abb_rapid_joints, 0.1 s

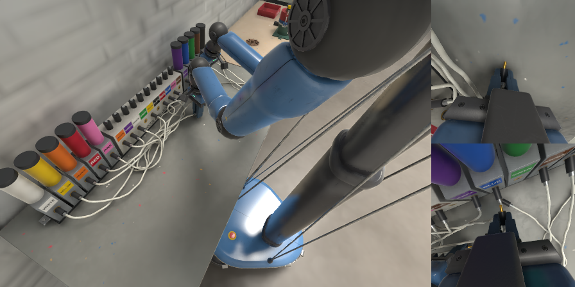R joints 8 5 103 0 -90 0, 528 -281 935, 31 -5 -95, -14 -99 0, 14. L joints -42 23 68 -3 -92 -69, 452 -97 862, 2 6 -100, -94 34 0, 14. Torso joints 775. Base. Camera 99 460 1507, 25 -55 -80, -88 -47 5
T_ROB_R: MoveAbsJ [8.3,5.2,103.4,0.0,-90.2,-0.4], vmax, fine, tool0;
T_ROB_R: g_MoveTo 14.2;
T_ROB_L: MoveAbsJ [-41.6,22.8,67.7,-3.5,-92.1,-68.6], vmax, fine, tool0;
T_ROB_L: g_MoveTo 13.8;
Set_torso [775.0];
Set_base [0.0,0.0,0.0];

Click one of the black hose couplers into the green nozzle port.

T_ROB_R: MoveAbsJ [8.3,5.2,103.5,-0.1,-90.3,-0.3], vmax, fine, tool0;
T_ROB_R: g_MoveTo 0.2;
T_ROB_L: MoveAbsJ [-41.0,22.0,70.5,-2.6,-93.5,-68.3], vmax, fine, tool0;
T_ROB_L: g_MoveTo 0.2;
